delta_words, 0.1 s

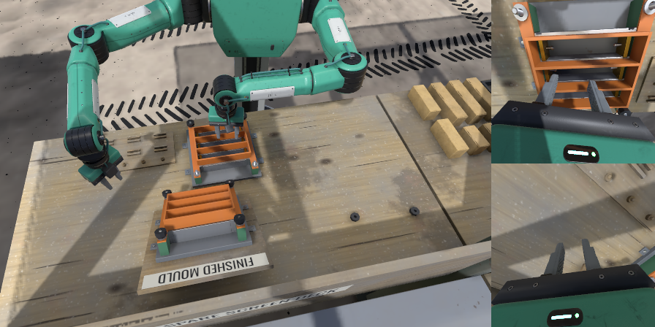R -404 836 465, 0 100 0, 56 0 83, 31. L -51 840 656, 0 100 0, -100 0 3, 52. Base. Camera 953, 1 84 54, 100 -1 0

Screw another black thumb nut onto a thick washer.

R right 0 tipaway 0 L right 46 near 27 ccw 12 B500500500
